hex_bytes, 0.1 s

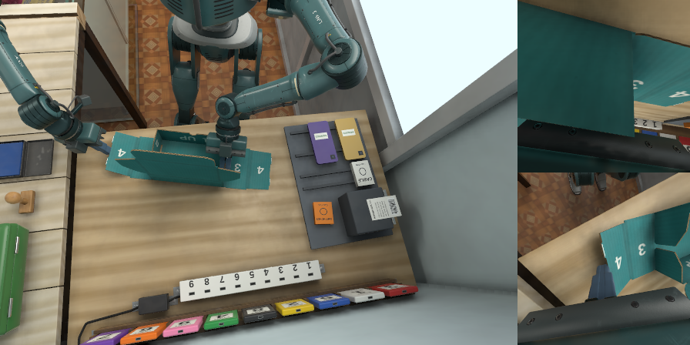R -376 800 321, 31 95 -3, 95 -31 -8, 0. L -31 811 261, -6 74 -68, 100 0 -9, 2. Base. Camera 836, 8 95 31, 100 -9 0

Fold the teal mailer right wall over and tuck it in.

8008487C07507FF802FF8800800800800800800FFF800800800
